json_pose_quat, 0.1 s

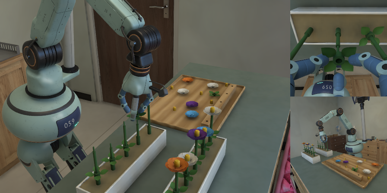R 451 -106 190, -20 1 -98, -53 -84 10, 32, tips 0 -26 146, 22 13 147, -18 11 145. Base. Camera 911 -841 699, -43 77 -46, 88 48 -3
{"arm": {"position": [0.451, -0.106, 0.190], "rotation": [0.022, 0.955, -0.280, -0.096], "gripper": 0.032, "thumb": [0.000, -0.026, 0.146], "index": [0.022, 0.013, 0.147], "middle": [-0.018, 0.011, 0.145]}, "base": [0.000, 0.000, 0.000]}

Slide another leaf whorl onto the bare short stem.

{"arm": {"position": [0.452, -0.105, 0.177], "rotation": [0.023, 0.957, -0.277, -0.084], "gripper": 0.017, "thumb": [0.000, -0.024, 0.145], "index": [0.020, 0.010, 0.146], "middle": [-0.019, 0.011, 0.144]}}
